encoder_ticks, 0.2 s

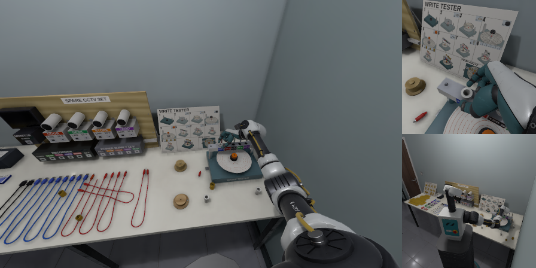R joints 33 39 64 69 -64 0, 584 -438 160, 13 57 -81, 98 -17 4, 19, tips 15 23 124, 15 70 125, 6 43 71, -10 41 61, -22 40 56. Torso joints 423. Base. Camera 71 -45 738, 70 -35 -62, -45 -89 0
2418,2488,2774,2830,1325,2047,19,15,23,124,15,70,125,6,43,71,-10,41,61,-22,40,56,423,0,0,2048

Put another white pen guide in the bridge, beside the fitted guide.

2416,2508,2792,2841,1309,2046,21,16,22,124,15,71,125,6,43,73,-10,40,63,-22,40,58,423,0,0,2048
